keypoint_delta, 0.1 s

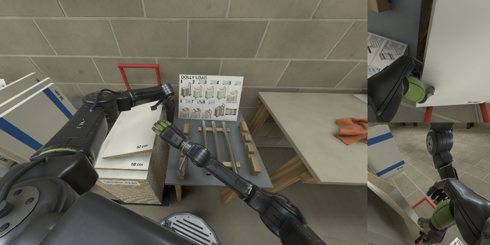R -111 452 374, -55 42 72, -58 -82 3, 56, tips 15 11 124, 21 83 125, 4 82 126, -13 82 121, -27 83 109. L -153 500 655, -59 38 71, -51 -86 3, 13, tips 13 -34 123, 24 -60 126, 5 -63 127, -11 -66 122, -28 -55 109. Base. Head 21 46. Camera 631, 0 72 69, 100 0 0

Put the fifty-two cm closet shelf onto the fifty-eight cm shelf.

R529485463514510498499510498t500500500i500499500m500500500r500501500l500501500 L511541499504507500491486501t503473489i495524489m500513494r500512495l500499500 B500500500
